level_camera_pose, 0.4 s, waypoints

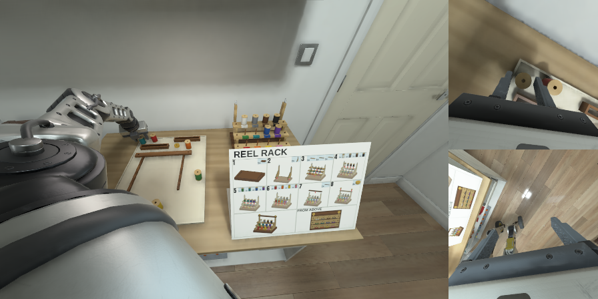R 464 285 -19, 0 100 0, 77 0 -64, 110. L -446 505 629, -14 91 40, 94 0 33, 46. Base. Head 40 43. Camera 549, 0 68 73, 100 0 0
R616571245500600500577500436110 L389626407486591540594500533046 B500500500 E500500

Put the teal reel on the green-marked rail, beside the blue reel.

L389626407486591540594500534006
